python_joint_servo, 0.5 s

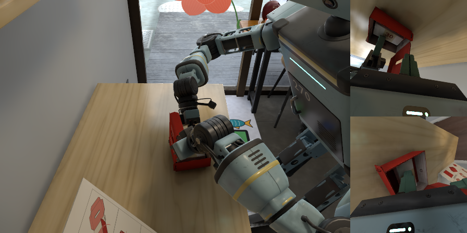R joints 87 43 -76 107 92 -49 54, 469 -49 37, 2 72 -70, 2 69 72, 0. L joints 97 34 -70 106 73 -66 1, 538 38 121, 26 -53 -81, 92 40 3, 1. Torso joints 396. Base. Camera 650 540 703, -15 -74 -65, -98 20 -1
right.servo_j([1.513, 0.746, -1.328, 1.870, 1.600, -0.859, 0.942])
right.gripper.move(0.000)
left.servo_j([1.691, 0.594, -1.226, 1.849, 1.278, -1.153, 0.011])
left.gripper.move(0.001)
torso.move(0.396)
base.move(0.000, 0.000, 0.000)

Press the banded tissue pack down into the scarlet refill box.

right.servo_j([1.512, 0.742, -1.335, 1.863, 1.596, -0.865, 0.945])
left.servo_j([1.657, 0.417, -1.267, 2.008, 0.711, -1.560, 1.078])
left.gripper.move(0.000)
